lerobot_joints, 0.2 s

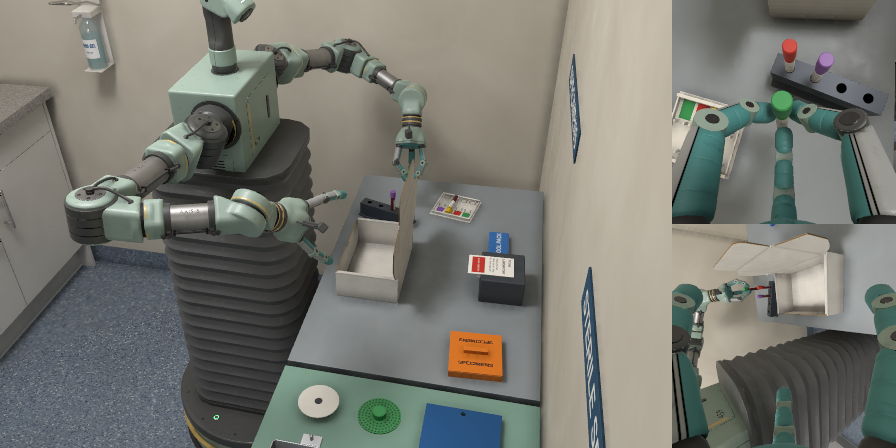R joints 64 104 -67 128 -56 55 -54, 339 -309 340, 35 74 -58, -54 -34 -77, 142, tips 0 -82 147, 71 41 147, -71 41 147. L joints 56 68 -74 101 -89 65 -145, 442 277 118, 8 -61 -79, -85 -46 27, 17, tips 0 12 145, 12 -9 143, -20 -11 146. Torso joints 439. Base. Camera 710 -1453 1191, -23 78 -58, 97 25 -4
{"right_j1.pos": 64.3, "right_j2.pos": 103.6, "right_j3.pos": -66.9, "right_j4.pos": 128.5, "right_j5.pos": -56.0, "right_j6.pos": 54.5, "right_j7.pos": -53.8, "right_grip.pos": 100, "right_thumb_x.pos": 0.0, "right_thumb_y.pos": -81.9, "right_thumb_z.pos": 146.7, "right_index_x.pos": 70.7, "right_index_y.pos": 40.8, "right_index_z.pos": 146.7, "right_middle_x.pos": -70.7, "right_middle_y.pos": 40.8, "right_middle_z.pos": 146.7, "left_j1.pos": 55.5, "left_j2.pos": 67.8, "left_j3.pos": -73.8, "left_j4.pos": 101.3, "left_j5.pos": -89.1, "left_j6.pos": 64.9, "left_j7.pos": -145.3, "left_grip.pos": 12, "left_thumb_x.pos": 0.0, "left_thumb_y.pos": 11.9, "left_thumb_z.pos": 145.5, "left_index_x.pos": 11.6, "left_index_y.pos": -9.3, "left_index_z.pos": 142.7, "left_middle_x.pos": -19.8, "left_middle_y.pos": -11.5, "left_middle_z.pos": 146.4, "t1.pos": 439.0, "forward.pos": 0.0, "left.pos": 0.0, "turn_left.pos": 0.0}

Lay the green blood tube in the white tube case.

{"right_j1.pos": 64.3, "right_j2.pos": 103.8, "right_j3.pos": -67.1, "right_j4.pos": 128.6, "right_j5.pos": -55.9, "right_j6.pos": 54.4, "right_j7.pos": -54.0, "right_grip.pos": 100, "right_thumb_x.pos": 0.0, "right_thumb_y.pos": -81.8, "right_thumb_z.pos": 146.7, "right_index_x.pos": 70.7, "right_index_y.pos": 40.8, "right_index_z.pos": 146.8, "right_middle_x.pos": -70.7, "right_middle_y.pos": 40.8, "right_middle_z.pos": 146.8, "left_j1.pos": 69.1, "left_j2.pos": 55.6, "left_j3.pos": -82.5, "left_j4.pos": 93.5, "left_j5.pos": -112.4, "left_j6.pos": 78.4, "left_j7.pos": -140.7, "left_grip.pos": 1, "left_thumb_x.pos": 0.0, "left_thumb_y.pos": 6.1, "left_thumb_z.pos": 142.3, "left_index_x.pos": 6.7, "left_index_y.pos": -3.2, "left_index_z.pos": 139.5, "left_middle_x.pos": -19.4, "left_middle_y.pos": -11.2, "left_middle_z.pos": 146.4, "t1.pos": 439.6, "forward.pos": 0.1, "left.pos": -0.2, "turn_left.pos": 0.0}
